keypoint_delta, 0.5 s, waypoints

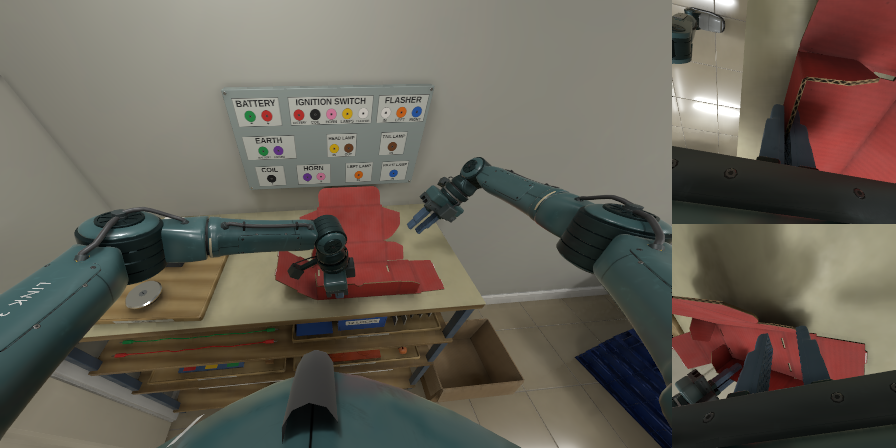R 235 457 504, -57 82 -5, 82 57 6, 26. L 8 519 326, 11 99 2, -7 -1 100, 3. Base. Camera 553, 0 66 75, 100 0 0

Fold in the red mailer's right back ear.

R486543500521515502479485499 L500503501500500493499500502
